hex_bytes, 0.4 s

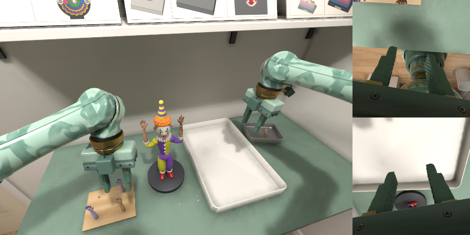R 272 361 432, -9 100 -1, 41 3 -91, 44. L -151 382 210, 2 97 -26, 100 0 8, 42. Base. Camera 598, 0 61 79, 100 0 0

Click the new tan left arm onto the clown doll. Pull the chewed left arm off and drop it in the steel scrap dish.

4768CF73C87463A9D699A7F68158E59E6724DE39D5800800800
